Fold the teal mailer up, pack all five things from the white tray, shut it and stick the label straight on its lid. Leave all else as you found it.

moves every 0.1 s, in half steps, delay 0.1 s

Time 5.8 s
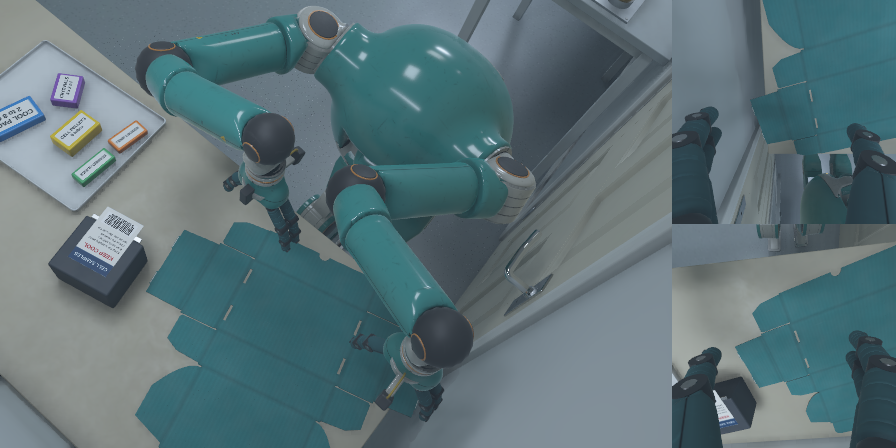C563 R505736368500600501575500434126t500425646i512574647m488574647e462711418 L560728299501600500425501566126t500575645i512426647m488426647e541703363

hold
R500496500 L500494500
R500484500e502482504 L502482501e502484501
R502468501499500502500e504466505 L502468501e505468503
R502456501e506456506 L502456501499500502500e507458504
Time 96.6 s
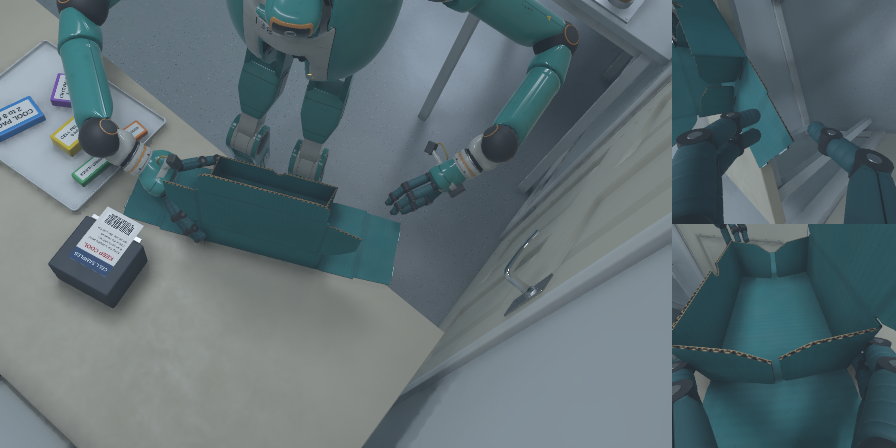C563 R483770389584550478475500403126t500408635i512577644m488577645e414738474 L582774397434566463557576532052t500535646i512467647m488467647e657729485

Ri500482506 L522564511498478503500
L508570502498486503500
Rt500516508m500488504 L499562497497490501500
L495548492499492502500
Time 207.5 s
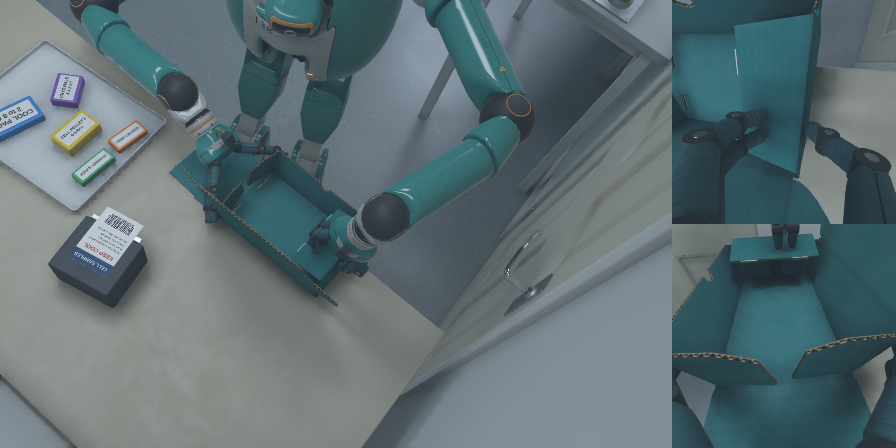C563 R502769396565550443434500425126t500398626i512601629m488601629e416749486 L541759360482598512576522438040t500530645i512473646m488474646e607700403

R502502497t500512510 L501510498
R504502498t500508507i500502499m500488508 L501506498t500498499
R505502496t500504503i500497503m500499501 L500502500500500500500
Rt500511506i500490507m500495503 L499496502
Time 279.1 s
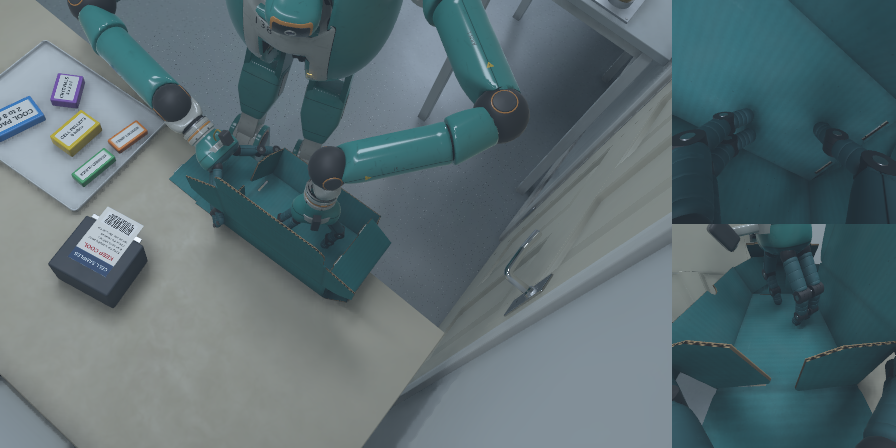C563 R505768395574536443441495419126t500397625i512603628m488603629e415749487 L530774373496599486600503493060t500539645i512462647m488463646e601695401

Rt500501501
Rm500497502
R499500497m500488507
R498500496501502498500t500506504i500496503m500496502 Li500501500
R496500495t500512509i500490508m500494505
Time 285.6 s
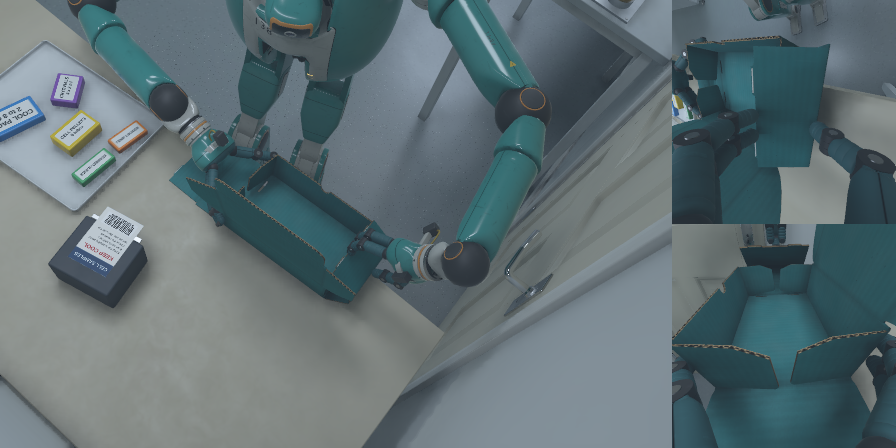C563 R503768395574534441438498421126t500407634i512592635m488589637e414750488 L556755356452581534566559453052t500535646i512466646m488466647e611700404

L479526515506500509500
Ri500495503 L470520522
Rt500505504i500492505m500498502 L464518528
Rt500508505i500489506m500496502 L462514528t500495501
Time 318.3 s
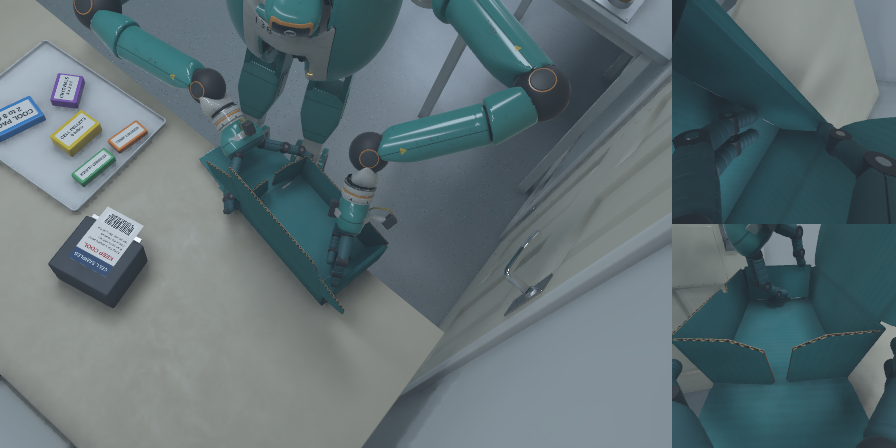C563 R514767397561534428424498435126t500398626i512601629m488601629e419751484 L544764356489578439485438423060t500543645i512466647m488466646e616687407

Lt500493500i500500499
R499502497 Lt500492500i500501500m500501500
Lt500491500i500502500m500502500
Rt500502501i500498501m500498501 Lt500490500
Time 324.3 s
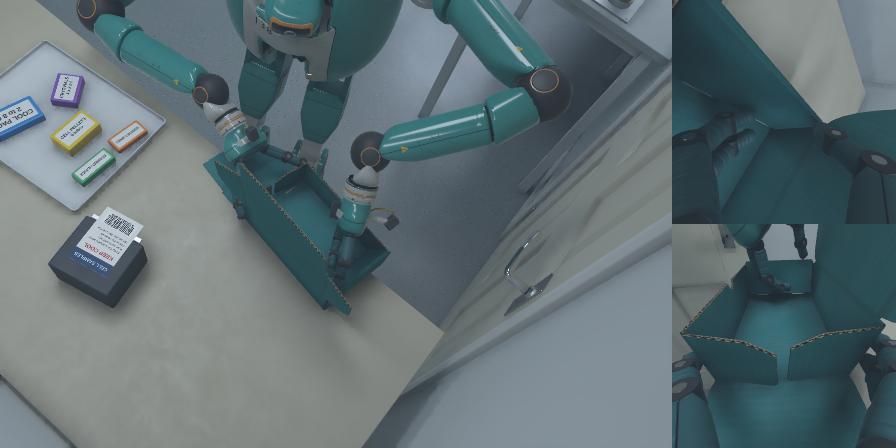C563 R514769396561534428424498435126t500411638i512588638m488584640e419751484 L544762353488574434487433427058t500538645i512463646m488463646e617687408

L500502500500498500500
Rm500501500 L501502498498488499500i500500501
Rt500502501i500496502m500500501 L504500498497480501500
Rt500505503i500494503m500497502 L504500498497478501500
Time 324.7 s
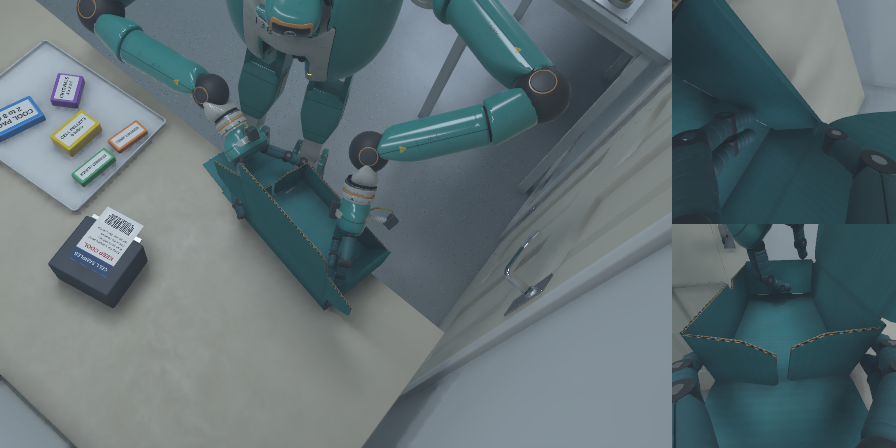C563 R514769396561534428424498435126t500412637i512588638m488585640e419751484 L544762353492574433491433427058t500538645i512464647m488463646e615688406

Rt500508504i500492504m500493503 L504502498497478501500i500499500
Rt500509505i500491505m500493503 L502502497500476500500
Rt500507504i500493504 L502500497503478499500
Rt500505503i500496502 L502500497504480500500
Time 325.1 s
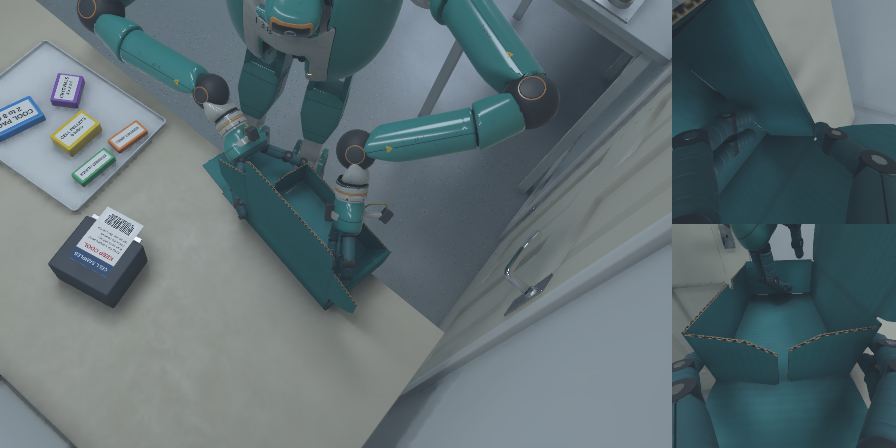C563 R514769397561534428424498435126t500414639i512584640m488582641e419751484 L545762353504573432504432427058t500538645i512463647m488463646e610689404

Rt500503502i500498501m500496502 L503502495509480501500
Rt500501501i500499500m500498501 L504504493513484501500
Ri500501500m500499501 L502504492517490503500
Rt500501500i500501499m500501500 L501504494518498504500
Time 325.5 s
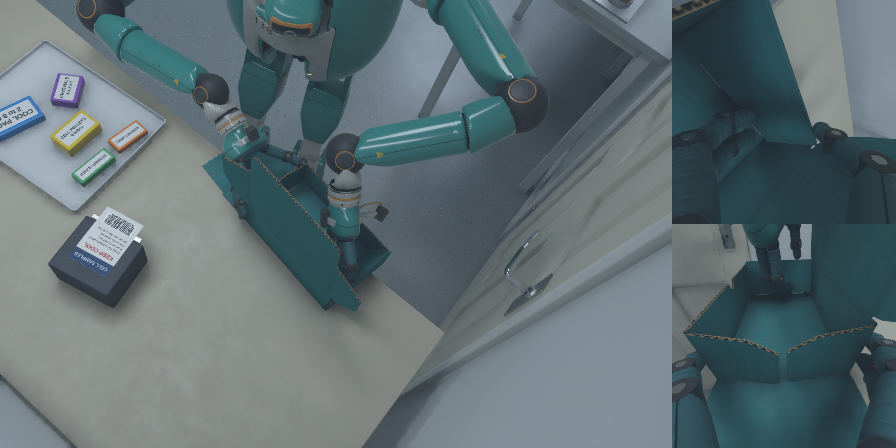C563 R514769397561534428424498435126t500413638i512584640m488582641e419751484 L546762352512578439515438423059t500538645i512463647m488463646e607689403

Rt500501500 L500502496517504503500
Rm500501499 L499502497511510502500
Rt500500501i500499501 L497502498504514500500
Rt500501501 L497502501503514499500
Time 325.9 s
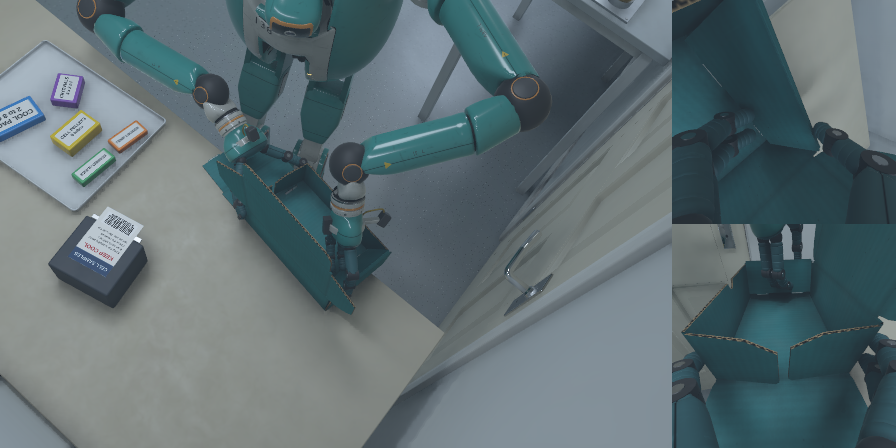C563 R514769396561534428424498435126t500413637i512587638m488584640e419751484 L546763351508584447513446416060t500539645i512462647m488463646e609688404

Rt500503502i500497502m500497502 L496502502500512500500
Rt500503502i500497502m500498502 L497502501500508500500t500498500
Rt500502501m500498501
Rm500499500
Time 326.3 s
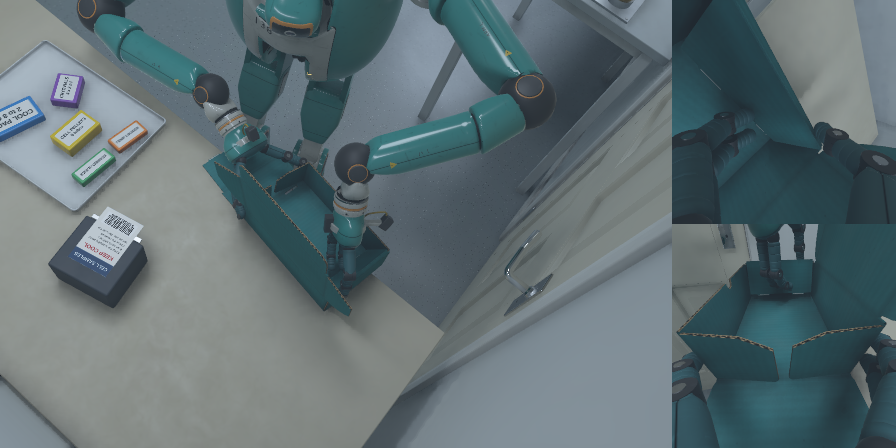C563 R514769397561534428424498435126t500411637i512588638m488585640e419752484 L546763351504585447507447415060t500540645i512462647m488463646e610688404

hold
Rt500501501i500498501 L500502500500502500500
Ri500499500m500500501 L499502502497506501500t500497500i500501499
Rt500499499i500501499m500501500 L498502503496512500500
R501498498t500498498i500503498m500502498 L497504505496514500500t500496501
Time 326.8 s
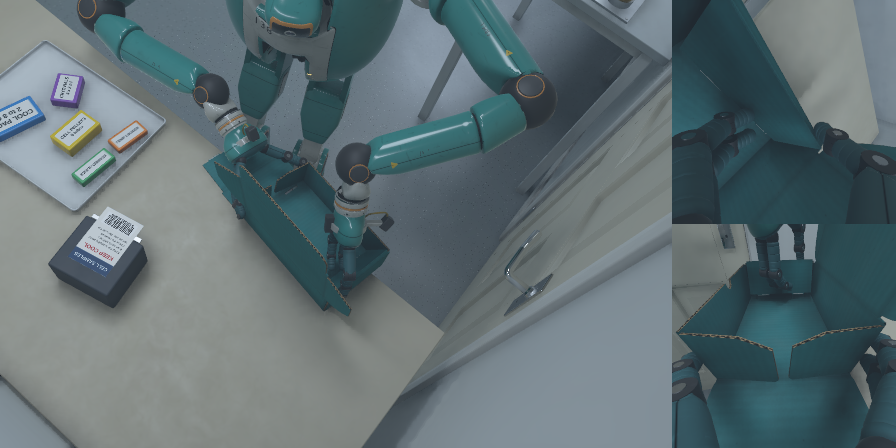C563 R514769397561534428424498435126t500411637i512589638m488585640e419752484 L546763351502584446504446416060t500540645i512462646m488463646e611688405

Rt500496497i500504497m500503497 L499504506496514500500i500501500
Rt500497498m500504497 L500504504496512500500
Rt500498498i500502498 L499504506496512500500t500495500
Ri500501499m500502499 L499504506496514500500i500501501
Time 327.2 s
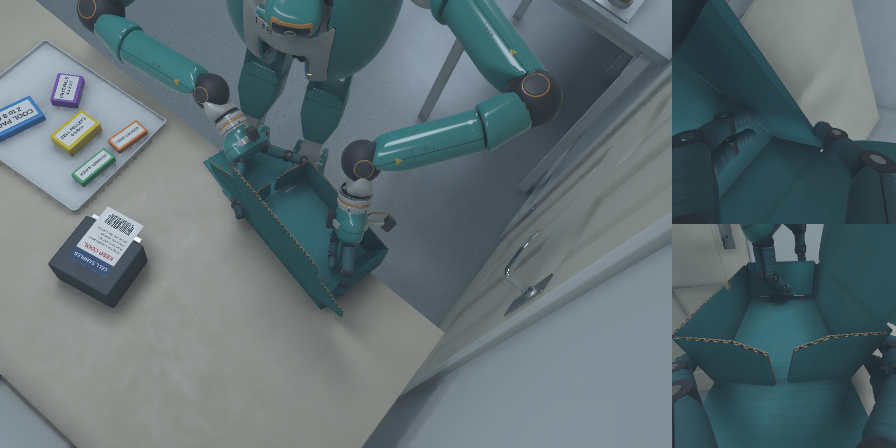C563 R514768396561534428424498435126t500406634i512593635m488589637e419751483 L545763352497582443496443418060t500540646i512463646m488463646e614688406

L500504504497512501500t500495499
Rt500502501
Rt500503502i500499500m500498501 Lt500494498
Rt500506504i500496502m500495503 L499504502501502498500t500494499
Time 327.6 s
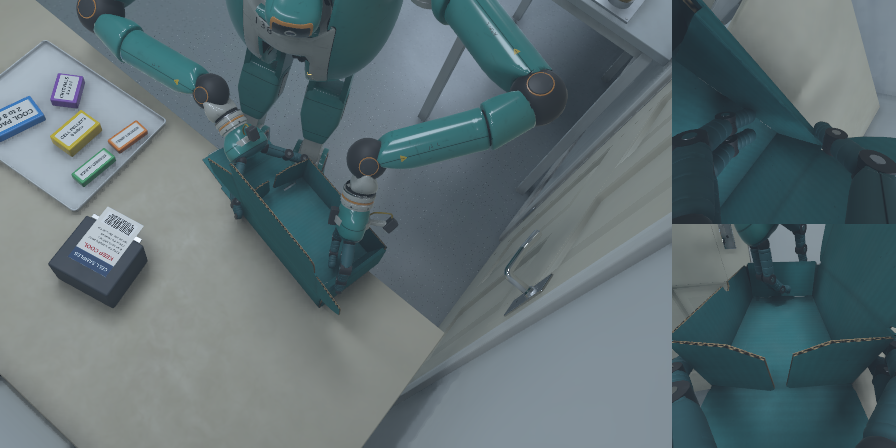C563 R514769396561534429424498435126t500406632i512594634m488589637e419751483 L545763353493581442492441420060t500540646i512463647m488463646e615688407

Rt500510506i500493504m500491504 Lt500494499i500499500
Rt500513507i500492505m500491505
R500500500500502500500t500515509i500491506m500490505
R501502498500504500500t500520510i500487507m500486506 L502504501498504499500t500493499
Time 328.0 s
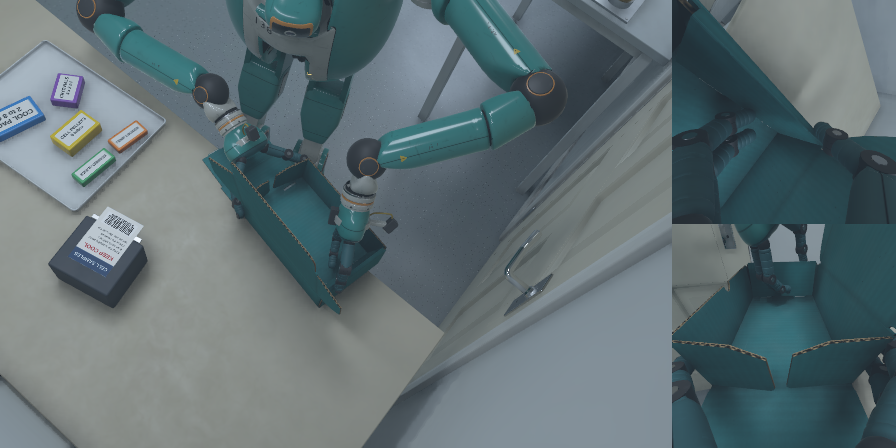C563 R514768397561534429424498434126t500409635i512589636m488585639e419751484 L545763353493581442491441420060t500540646i512463647m488463646e615688407

R502502497500506500500i500490505 L502504501497506501500
R504504498500506500500m500487506 L502504501497506501500
R502504497500506500500t500511506i500498501m500491505 L503506502498506499500
Rt500509505i500501500m500493504 L504506500498506499500i500501500
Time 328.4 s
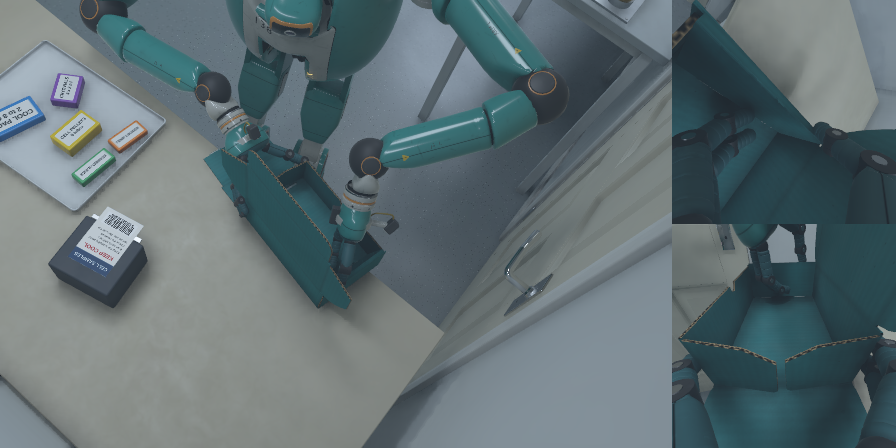C563 R515768397560534427423498436126t500413637i512583640m488582641e421753485 L545763353491579440488439421059t500539645i512462647m488463646e617688407

Rt500507504i500502499m500494503 L504506500498506499500
Rt500505503i500503498m500496502 L503506502500504500500t500493499
Rt500502502i500504498m500498501
Rt500500501i500502499m500499500
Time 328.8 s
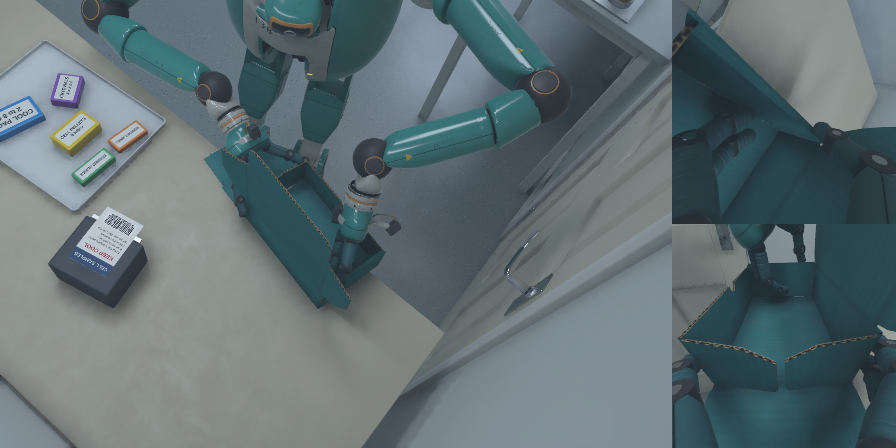C563 R515768397559534427423498437126t500412637i512586638m488582641e421754485 L545763352488579439486438423059t500539645i512462647m488463646e618688408

Rt500499500i500502499m500500499
Ri500502499m500501500 L502504501501502498500
Rt500501500m500501500 L503504502501506498500
Rt500501500 L504504500500508500500t500492499
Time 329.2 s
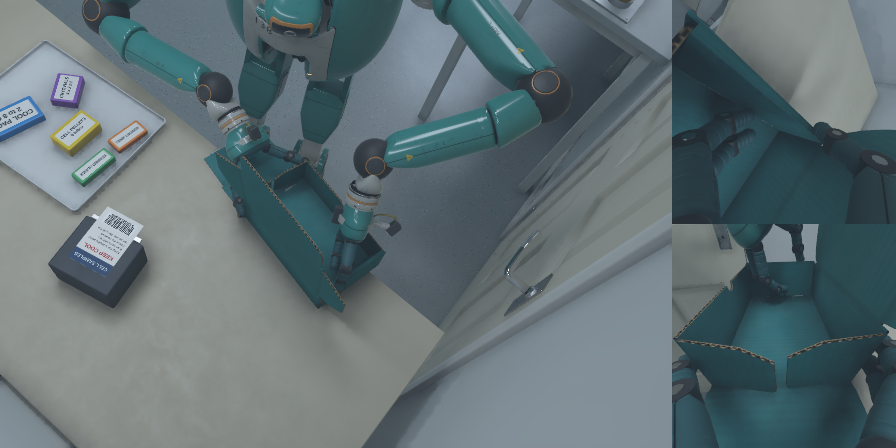C563 R515769397559534426422498437126t500409636i512589637m488585640e421754485 L545763352488579439484438423059t500539645i512462647m488463646e618688408

L504506500500508500500
L504506500500510500500
Ri500498501m500499500 L506504501501510498500t500493500
Ri500497502m500498501 L506504501501508498500i500501499
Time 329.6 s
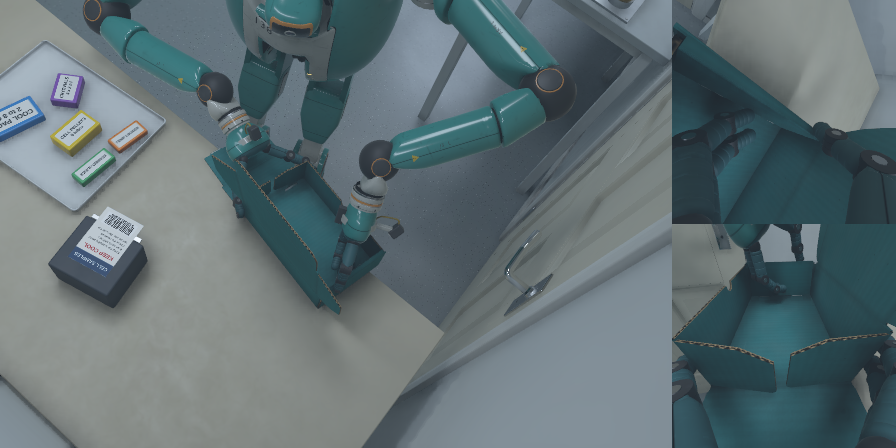C563 R515769397558534426422498438126t500409635i512590636m488586640e422754485 L546764352483578440480438425059t500539645i512462647m488463646e621688410

Rt500503502i500496502 L504506500500506500500
Rt500504502i500495502m500497501 L502506501
Ri500495502 L502506501501500498500i500502500
Rt500504503
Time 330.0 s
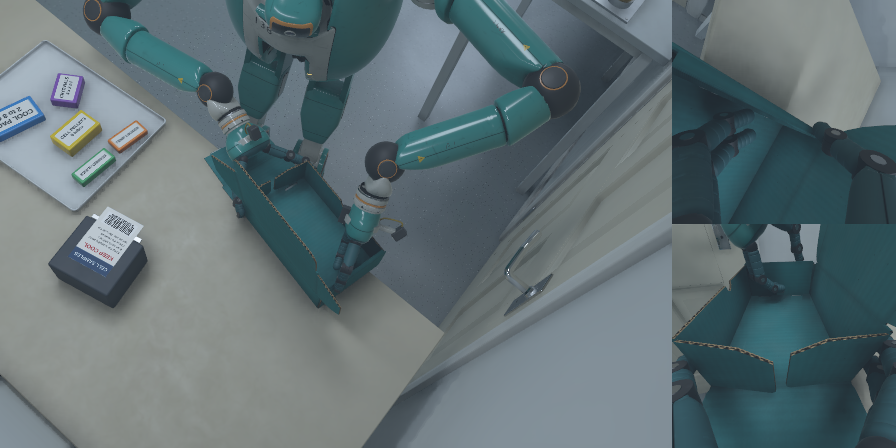C563 R515769397558534426422498438126t500409635i512588637m488585640e422754485 L546764352481578440477437426059t500538646i512462646m488463646e621687410

Rt500506504i500495503m500496502
Rt500511506i500491505m500492504
L501504498503502499500
Rt500508505i500493504m500494503 L501506498503506499500
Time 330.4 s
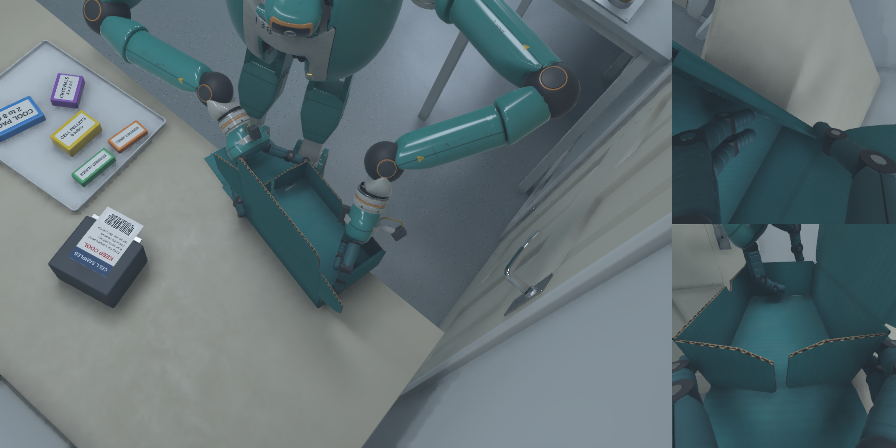C563 R515769397559534426422498437126t500411636i512585639m488583641e421754485 L546764352481578440477437425059t500539646i512462646m488463646e621687410

Rt500505503i500497501m500496502 L501506498501506498500t500493499
Rt500503502i500500501m500498501 L501506498501506498500
Rt500501501i500501499m500500501
Ri500502499m500501500
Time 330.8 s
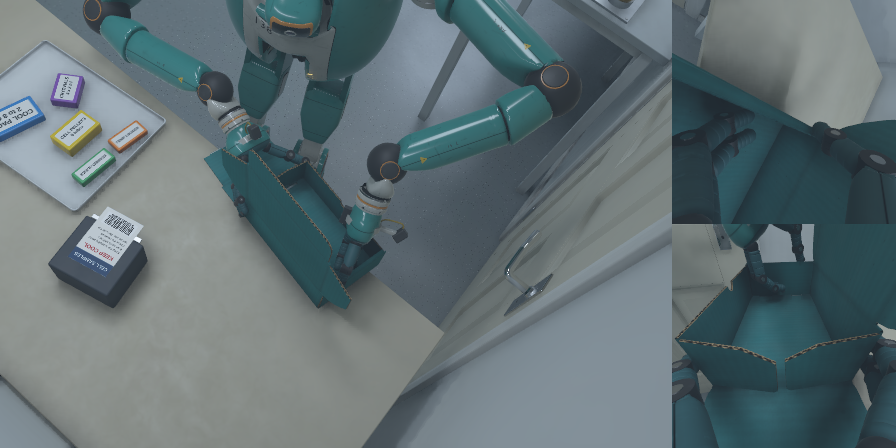C563 R515769397559534426422498437126t500411637i512584639m488582641e421754485 L546763352479578441474438426058t500538645i512462646m488463646e622687411

Rt500501500i500503498
Rt500501500i500503498m500501499
Rt500501500 Lt500495499
Rt500501501m500499500
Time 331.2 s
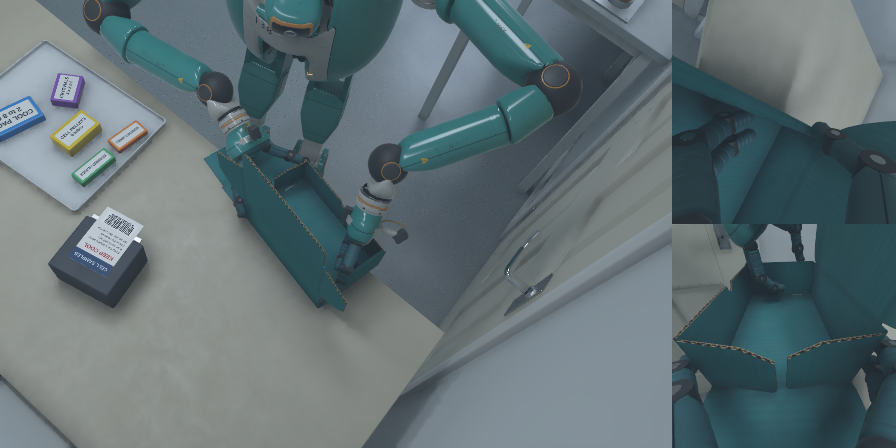C563 R515769397558534426422498437126t500410635i512588637m488585640e421754485 L546763352479578441474438426058t500537645i512462646m488463646e622687411

Rt500503502i500497502m500497501
Rt500507504i500493504m500494503 Lt500495500i500503501
Rt500510506i500491505m500493504 L498504499500502500500
Rt500509505 L496502500497508501500
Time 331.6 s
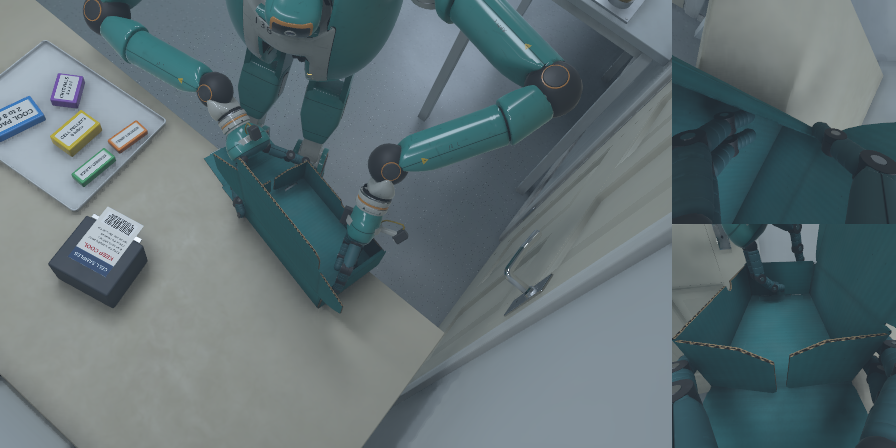C563 R515769397558534426422498437126t500410636i512587638m488584640e421754485 L546763352479578441474438426058t500538645i512463647m488463646e622687411

Rt500507504i500494503m500495502 L496502500497512501500i500502500
Rt500504503i500497502m500496502 L495500501497512501500t500496500
Rt500502501i500499501m500498501 L495500501497514501500
Rt500501500i500501500m500499500 L493502500500516500500
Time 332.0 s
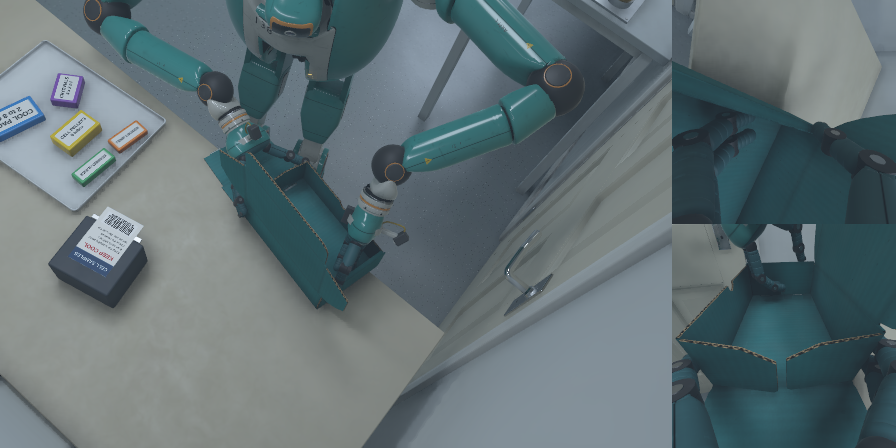C563 R515769397558534426422498438126t500412637i512585639m488583641e422755485 L545763352474576441469435430057t500538646i512463647m488463646e624687412

Rt500501500i500501499m500500501 L496502500500512500500i500501499
Ri500501499m500501500
Ri500499500m500498501 L500504500501504498500
Rt500502502i500497502m500496502 L501504498501502498500t500498499
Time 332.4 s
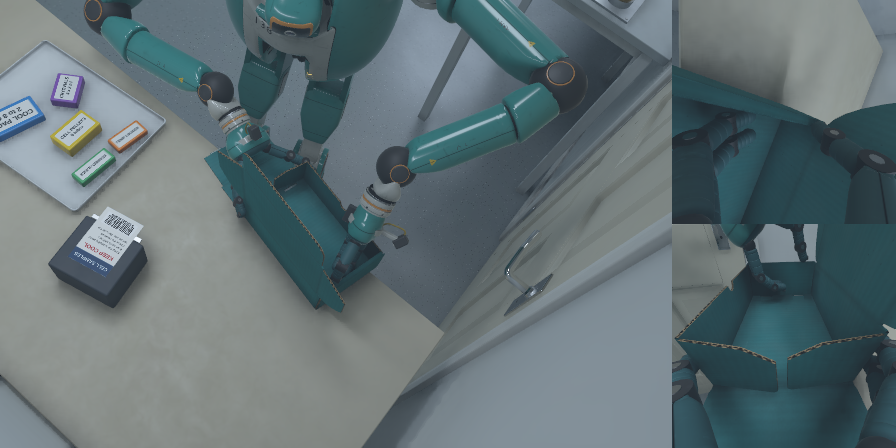C563 R515769397558534426422498438126t500411636i512588637m488586640e422755485 L544763352469576443465435433056t500537646i512463646m488463646e624686412

Ri500496503
Rt500503502i500496503 Lt500502500i500499500
Rm500498501 L499498497497498501500t500503500
Ri500498501 L498494496496496502500
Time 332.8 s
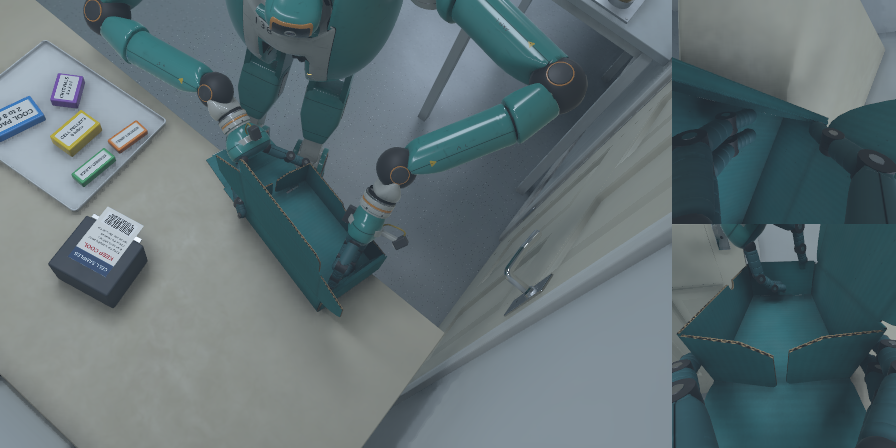C563 R515769396558534426422498438126t500411636i512587638m488584641e422754485 L544763352469576443464435433055t500535645i512464646m488463646e624687412

Rt500502501i500499500m500499500 L498494496497488501500t500503500
L499498495497480501500
Rt500501501i500500499m500499500 L498502492500476500500e479504485
Rm500500501 L498504492503474499500
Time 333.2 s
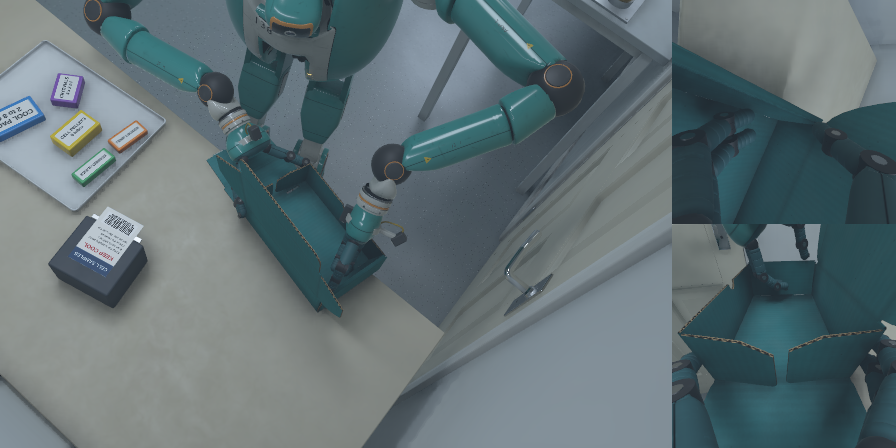C563 R515769396558534426422498438126t500411636i512587638m488584640e422755485 L544762351475575438472433431059t500538645i512463646m488463646e622687410

Ri500501500 L499506495
Rt500500499m500504497 L501504498503500499500i500500501
Rt500499500 L502506501504508498500
Rt500499499 L502506501504510498500
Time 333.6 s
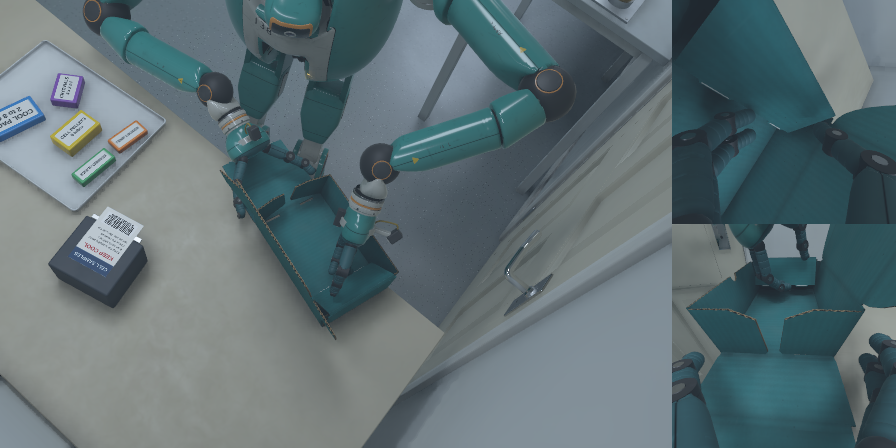C563 R515769397558534426422498438126t500412637i512588637m488585640e422755485 L544763350480576438477435427059t500539645i512463647m488463646e620688409

hold
hold
hold
hold
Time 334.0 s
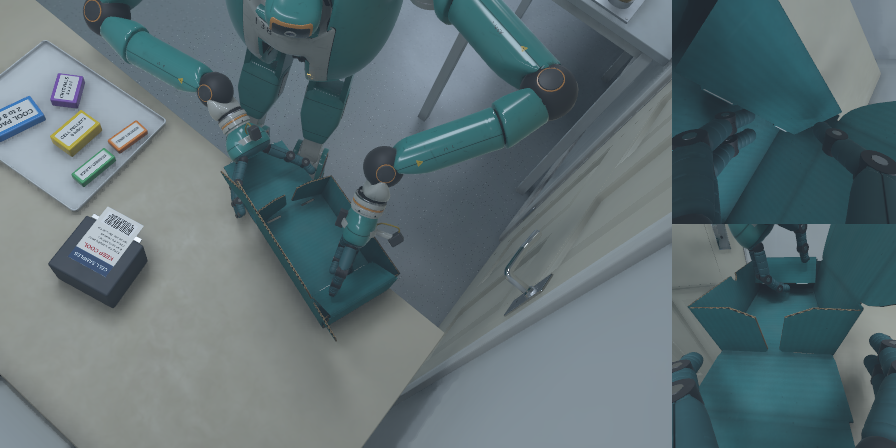C563 R515769397558534426422498438126t500411636i512588638m488588638e422755485 L544764350479577440474437427059t500539645i512463647m488463646e620687409

hold
Re491482488
Re479462473
Re477452465
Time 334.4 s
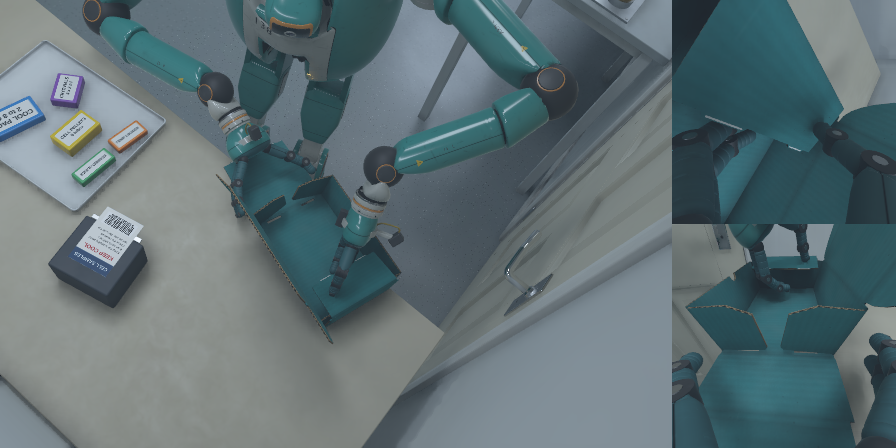C563 R515769397558534426422498438126t500411636i512588638m488588638e419751482 L544763350479577440474436427059t500539645i512463647m488463646e620687409

R500502500e480452464
Re482450464
Re485450463 Lt500499500
R500500500e489450465 Lt500499501
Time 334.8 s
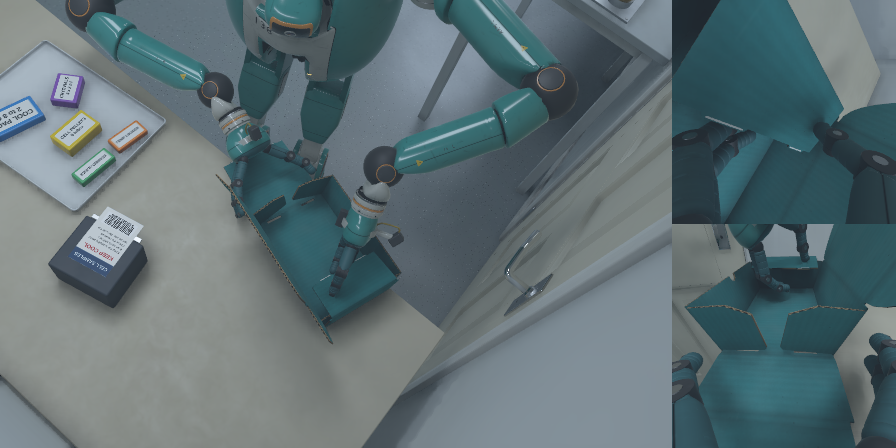C563 R515769397558534426422498438126t500411636i512588638m488588638e415740475 L544764350479577440474436427059t500539645i512463647m488463646e620687409

Re491448464
Re496450467 Lt500498501
R500500500
hold
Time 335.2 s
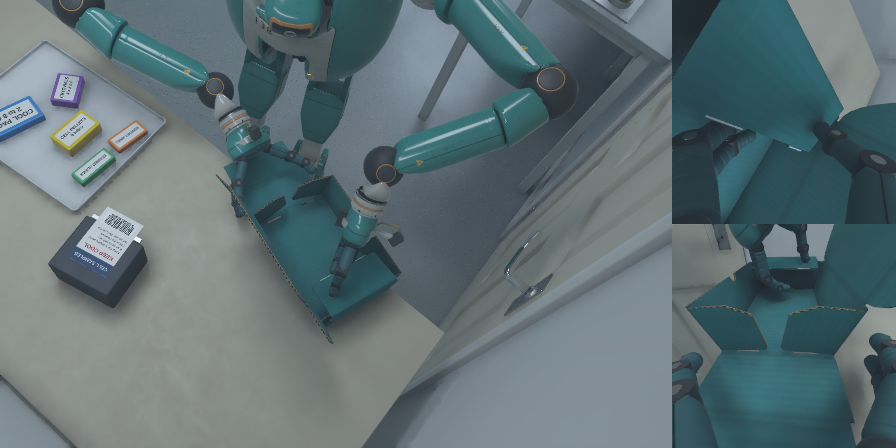C563 R515769397558534426422498438126t500411636i512588638m488588638e414731469 L544763350479577440474436427059t500539646i512463647m488463646e620687409

Lt500499500
hold
hold
R506498501500506500500t500492494i500508495m500509495 L496500500505490499500t500499499
R511498502500510500500t500487489i500514491m500515491 L492498502514480497500
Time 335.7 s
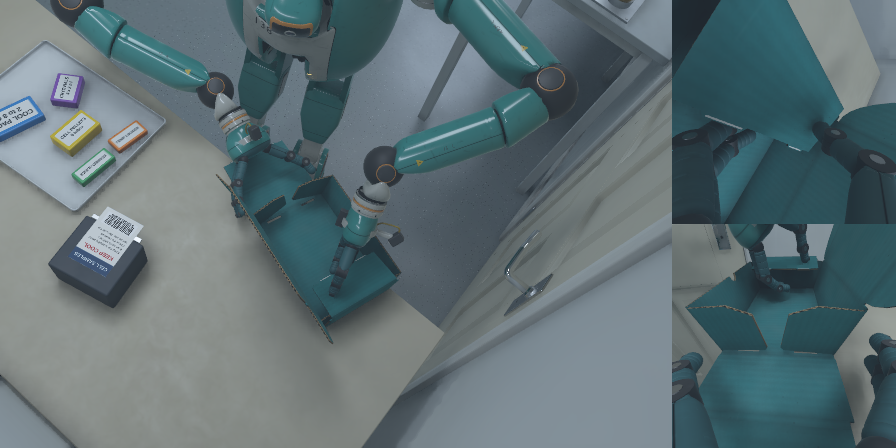C563 R515769397558534426421498438126t500411636i512588637m488588638e415732469 L544764350479577440475437427059t500539646i512463647m488463646e619687409

R512500503500512500500e517528503 L492496502516478496500
R511500502500512500500e519534507 L492494502516480496500
R512500496500510500500e521530504 L495494501522484495500
R514500488500506500500e523522497 L496492502526490495500
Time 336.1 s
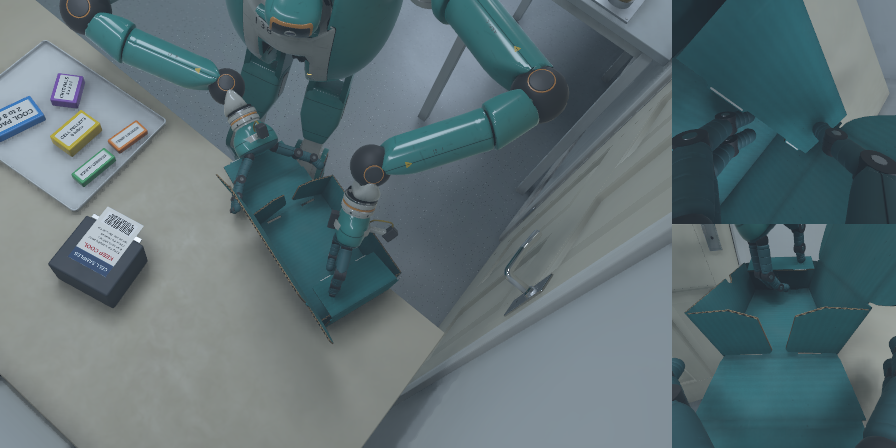C563 R517769397551534421416498445126t500398626i512602629m488602629e419738469 L543763351491585448485447417059t500539645i512463647m488463646e613686406

R513500482500504500500e522518495 L499492502528494496500
R513502482e519516495 L500492500528498496500
R513500482500502500500e518514497 L500492500529500494500
R512500484e518512497 L501494498529502494500
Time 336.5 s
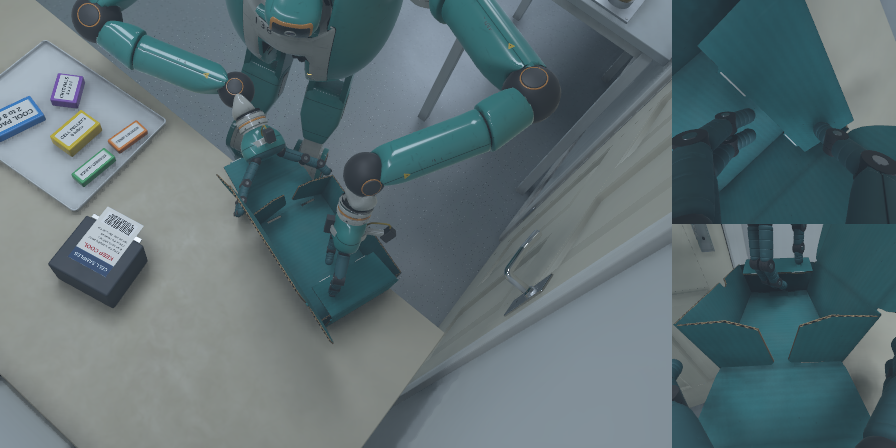C563 R520769393549534420415498447126t500398626i512602629m488602629e423741468 L543760351495594466487466407060t500540645i512463647m488463646e608683404

R510500483e515512498 L501494498528504496500t500497500
R509500485e514510497 L501496498528508496500
R505500491e508506498 L504496498526512495500
L505496496525514494500
